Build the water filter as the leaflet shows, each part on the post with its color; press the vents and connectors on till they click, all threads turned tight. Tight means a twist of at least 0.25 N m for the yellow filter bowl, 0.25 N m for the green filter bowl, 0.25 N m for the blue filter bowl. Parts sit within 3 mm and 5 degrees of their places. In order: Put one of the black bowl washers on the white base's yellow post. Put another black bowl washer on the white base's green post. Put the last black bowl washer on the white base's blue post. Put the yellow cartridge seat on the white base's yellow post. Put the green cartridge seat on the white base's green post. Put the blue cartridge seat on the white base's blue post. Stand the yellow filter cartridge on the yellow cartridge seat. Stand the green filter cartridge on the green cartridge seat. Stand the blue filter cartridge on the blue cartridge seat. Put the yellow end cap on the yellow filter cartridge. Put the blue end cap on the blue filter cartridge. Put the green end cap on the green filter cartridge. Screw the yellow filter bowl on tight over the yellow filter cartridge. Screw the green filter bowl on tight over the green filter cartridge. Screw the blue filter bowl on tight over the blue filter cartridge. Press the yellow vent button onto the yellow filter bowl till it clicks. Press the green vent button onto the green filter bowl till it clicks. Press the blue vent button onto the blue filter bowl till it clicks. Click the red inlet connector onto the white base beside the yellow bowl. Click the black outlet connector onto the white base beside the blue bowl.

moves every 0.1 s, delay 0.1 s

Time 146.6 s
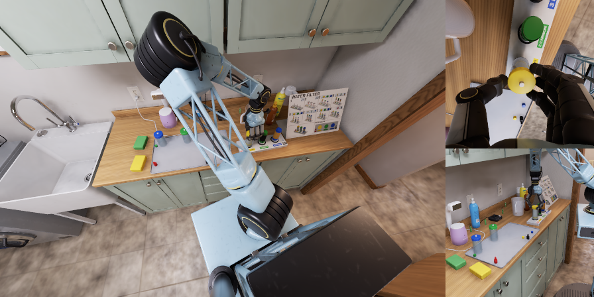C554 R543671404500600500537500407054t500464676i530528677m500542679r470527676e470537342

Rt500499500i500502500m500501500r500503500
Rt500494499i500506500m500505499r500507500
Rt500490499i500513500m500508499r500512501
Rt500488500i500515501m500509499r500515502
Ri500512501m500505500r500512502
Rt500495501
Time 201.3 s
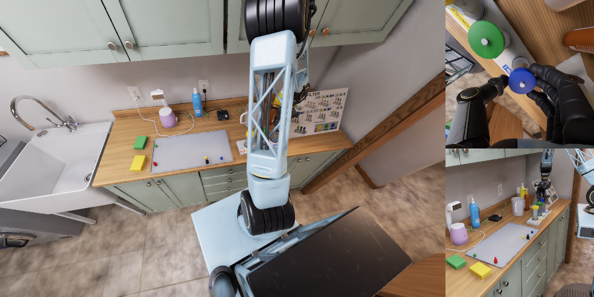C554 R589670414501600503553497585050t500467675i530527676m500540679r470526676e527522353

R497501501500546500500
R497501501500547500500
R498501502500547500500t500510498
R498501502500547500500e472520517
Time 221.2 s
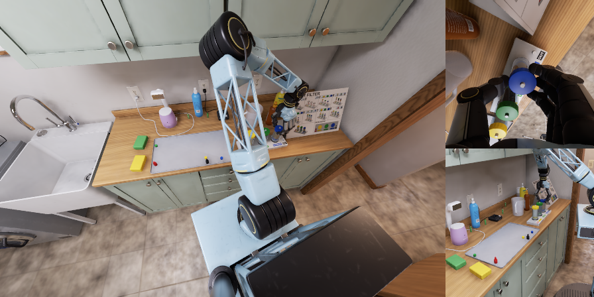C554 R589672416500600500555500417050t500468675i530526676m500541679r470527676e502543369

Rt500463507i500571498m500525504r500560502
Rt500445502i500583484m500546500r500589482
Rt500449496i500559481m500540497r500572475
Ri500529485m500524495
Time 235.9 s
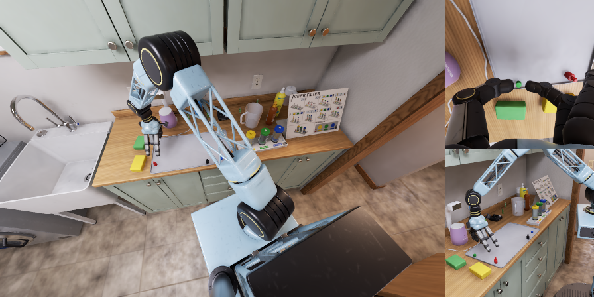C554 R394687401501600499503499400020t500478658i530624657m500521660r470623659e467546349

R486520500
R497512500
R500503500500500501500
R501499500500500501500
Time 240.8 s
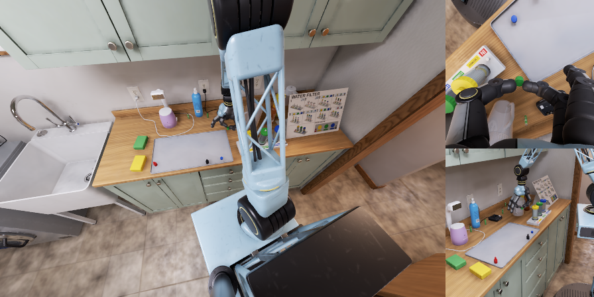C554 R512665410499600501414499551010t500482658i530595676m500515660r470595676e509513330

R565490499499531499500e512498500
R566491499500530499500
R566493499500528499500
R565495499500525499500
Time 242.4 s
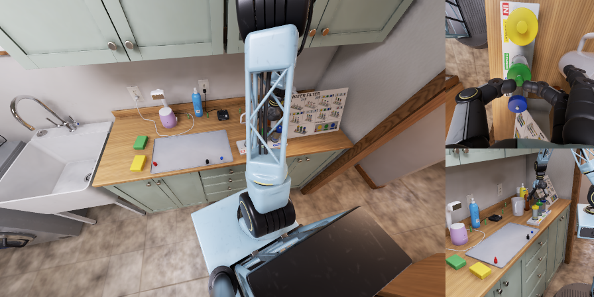C554 R567666409500600500476500597010t500482658i530595676m500515660r470595676e523515340

R500507500
hold
hold
R500500500
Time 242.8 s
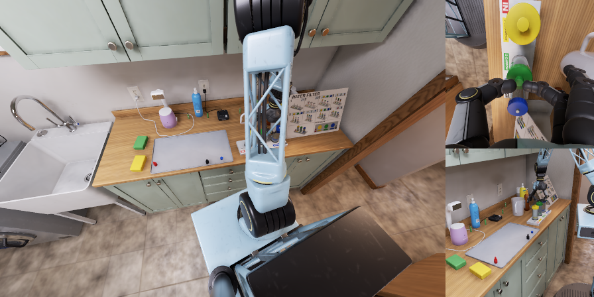C554 R567668409500600500476500597010t500482658i530595676m500515660r470595676e522516342

hold
R500501500t500508495i500501499m500488494r500501499
R500505500t500512493i500503499m500482490r500502499
R500509500t500514492i500502499m500479488r500501499
R500512500t500514492i500500501
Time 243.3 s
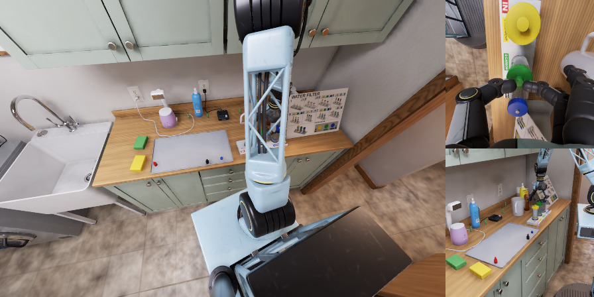C554 R567669409500600500476500597010t500482658i530595676m500515660r470596676e522517343

R500515500t500513492i500498501m500478487r500499500
R500515500r500499501
R500512500t500513494m500478489r500499501
R500504500
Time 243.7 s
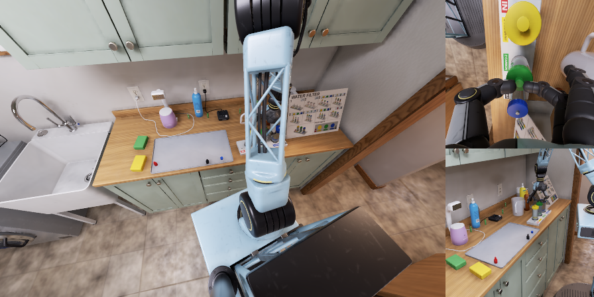C554 R567670410500600501476499597011t500481656i530595676m500516658r470596676e523517344

R500496500
R500495500
hold
Rt500515491m500478486
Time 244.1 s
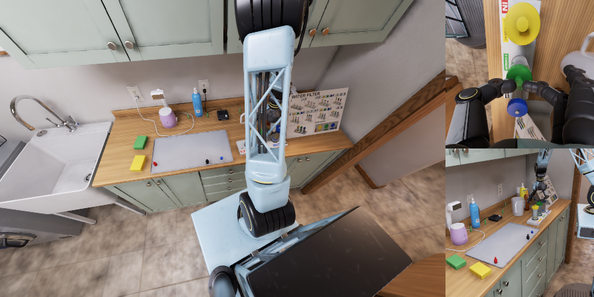C554 R567669409500600500476500597010t500482658i530595676m500515660r470595676e522516342

hold
Rt500511493m500483489
Rt500504498m500494497
R500497500t500499500m500500499
Rm500501500
Rt500498500
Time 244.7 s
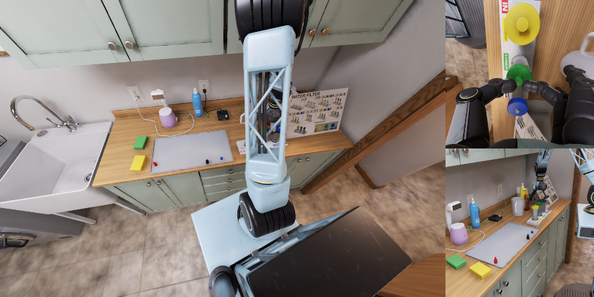C554 R567668409500600500476500597010t500482659i530595676m500514660r470595676e522516342

Rt500497500i500505497m500503500r500505497
Rt500495500i500517491m500506500r500517491
Rt500496499i500520489r500519489
Rt500498499i500519488r500518488
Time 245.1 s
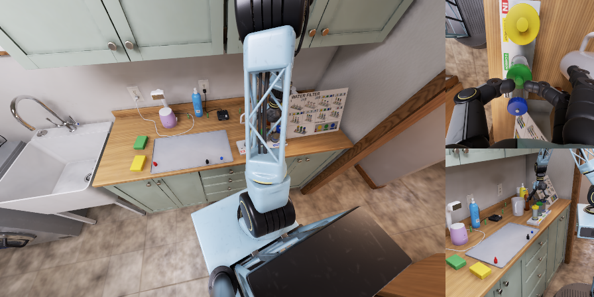C554 R567668409500600500476500597017t500478659i530605671m500519661r470606671e522516342

Ri500512491r500512491
Rr500510492
Ri500505496r500507494
R500498499i500505496
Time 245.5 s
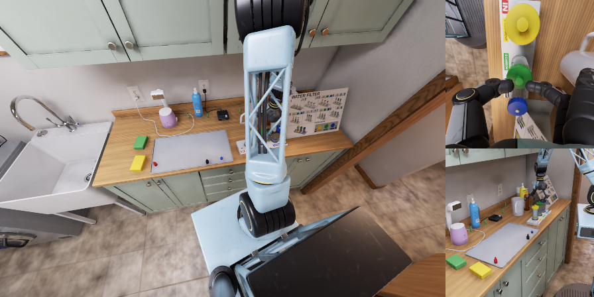C554 R567668409500600500476500597020t500477658i530619662m500521661r470621660e522516342

R497492498500498500500i500505496
R490487495500495500500i500503497
R474487487500488500500
R459490480500479500500
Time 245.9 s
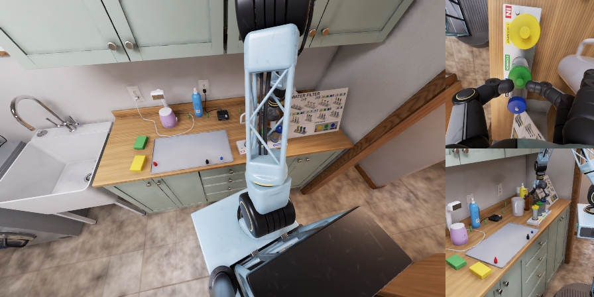C554 R564664407500600500470500596021t500477658i530623658m500521661r470624657e522514338

R448496475500470500500i500501499
R444502473499464500500
R443510474499460500500
R443517475499458500500e492497488
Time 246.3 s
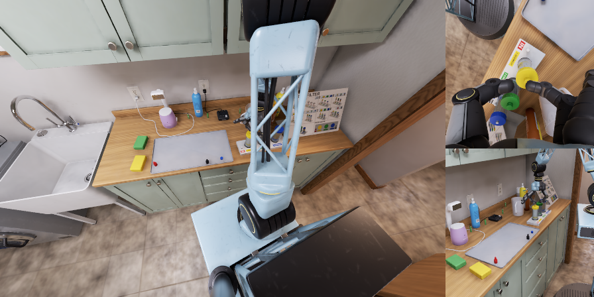C554 R541664396500600500429500571021t500477658i530624657m500521661r470624657e521508324

R445523476500458501500e489501498
R447528477500458501500e488504506
R450532478499459501500
R452535480499462501500
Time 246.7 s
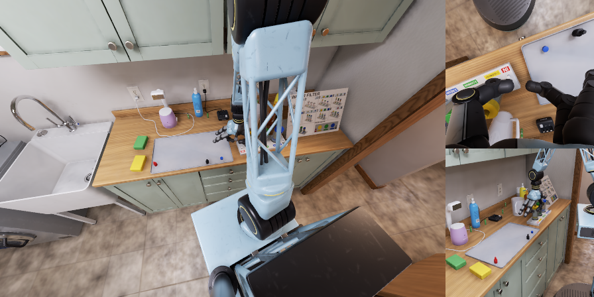C554 R517675385501600500401501514021t500477658i530624657m500521661r470624657e517508322

R456538482500468501500
R463538484500474501500
R477532489500485501500
R490525496500494501500
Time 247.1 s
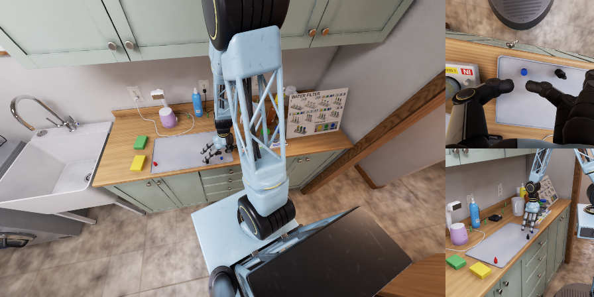C554 R500691377501600500405501468021t500477658i530624657m500521661r470624657e508514332

R497514500
R500504501
hold
hold
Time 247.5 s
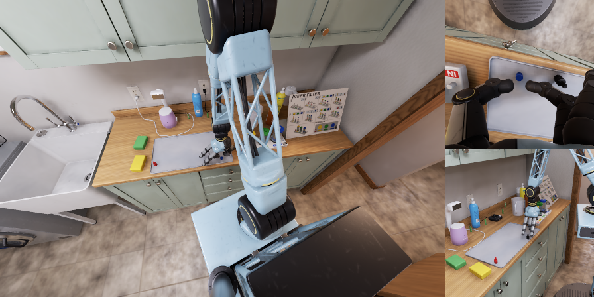C554 R499696377501600500406500466021t500477658i530624657m500521661r470624657e506518339

R500510501
R499519501
R499519502
R499512501
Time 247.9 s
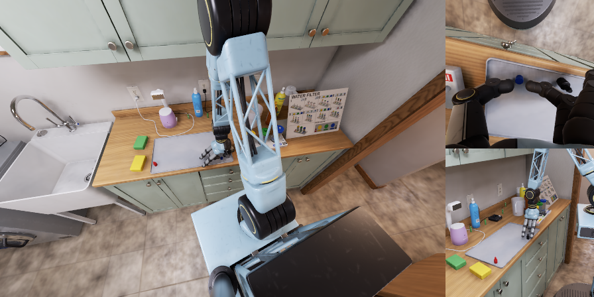C554 R498701377500600500406500466021t500477658i530624657m500521661r470624657e505520343

R500506499
hold
hold
hold
Rt500503500m500496499
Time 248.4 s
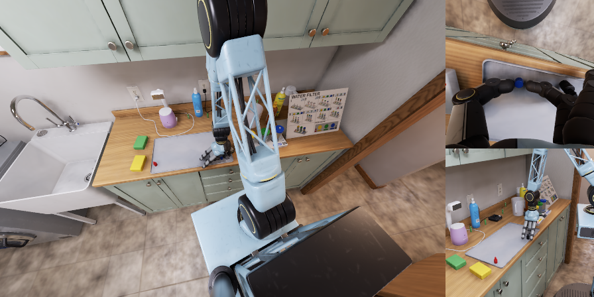C554 R498703377500600500406500466021t500477658i530624657m500521661r470624657e504523347

Rt500505500m500494499
R500499500
Rt500504500m500495500
Rt500503500m500495500
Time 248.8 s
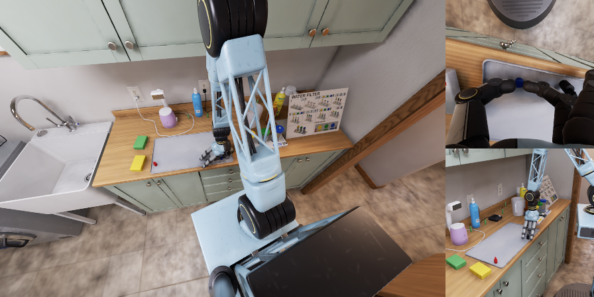C554 R498703377500600500406500466011t500481658i530624657m500516660r470624657e504523347

Rt500499500m500499500
Rt500501499i500498502m500496498r500498502
Rt500503497i500493506m500493495r500494505
Rt500505497m500491495r500493506
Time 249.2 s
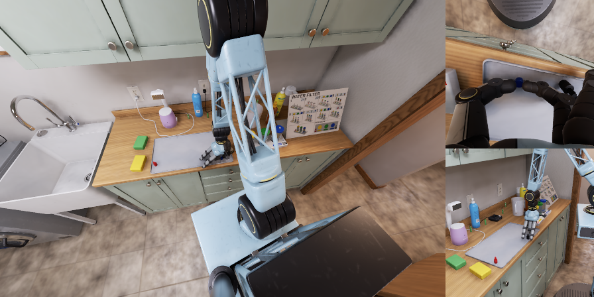C554 R498703377500600500406500466010t500481658i530624658m500515660r470623658e504523346

Ri500492506r500492506
Rt500506497i500492506m500491496r500492506
R500499500i500492506r500492506
R500498500i500492505r500492505
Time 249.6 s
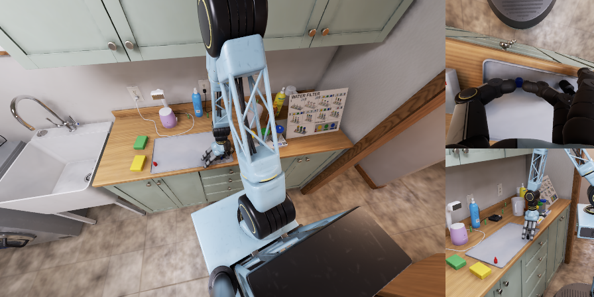C554 R498703377500600500406500466010t500481658i530614666m500514660r470614665e504523346

R500498500i500492505r500492505
R501494500i500492505r500492505
R501487500i500492505r500492505
R504478502500502500500i500492504r500492504
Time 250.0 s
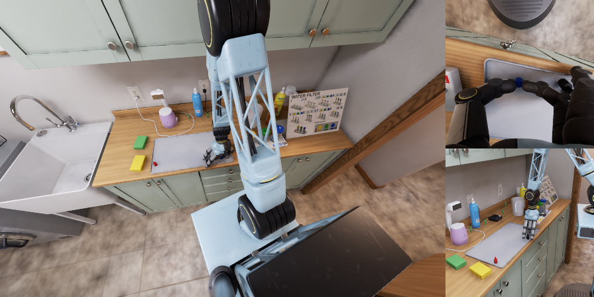C554 R498701377500600500406500466010t500481658i530604672m500514660r470604672e505522345

R511470504500505500500e510482471
R522464509500511500500r500495502e515480468
R534461514500518500500i500496501r500496502e519481469
R542461517500523500500
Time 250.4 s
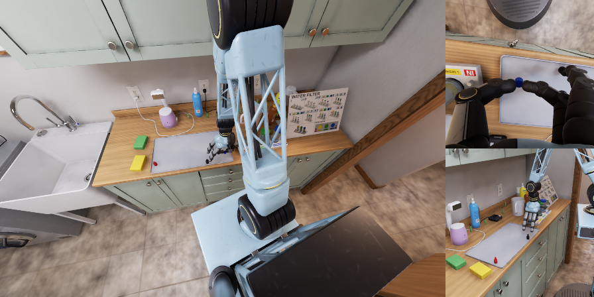C554 R505687380500600500402500478010t500481658i530597675m500514660r470597675e510514334

R546464518500526500500
R548467519499528499500
R550469520499530499500
R551472521500531499500
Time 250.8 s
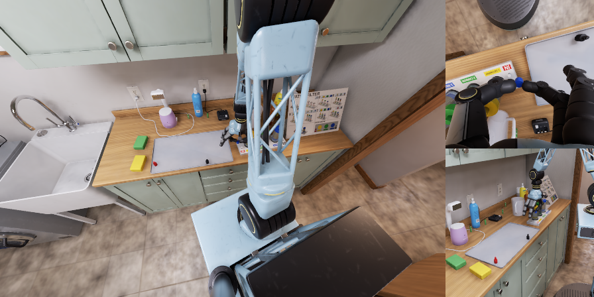C554 R525671388499600500402499518010t500481658i530594676m500514660r470594677e519508323

R552474521500532499500
R553478521500532499500
R555483522500531499500
R556488522500530499500e501508521
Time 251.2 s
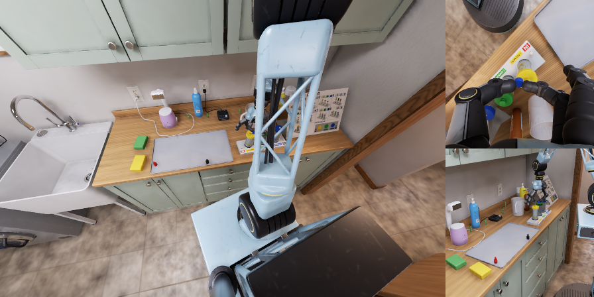C554 R548660398499600500421499562010t500481658i530594676m500514660r470594677e525507321

R557493523500529499500
R556498523500528499500
R557503522500526499500
R552507520500521499500
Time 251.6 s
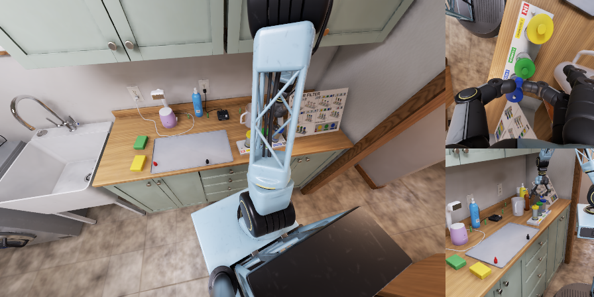C554 R573658408499600500456500590010t500481658i530594676m500514660r470594677e526511333

R544510517500516499500
R530513512501510500500
R515515506501504499500
R504511501
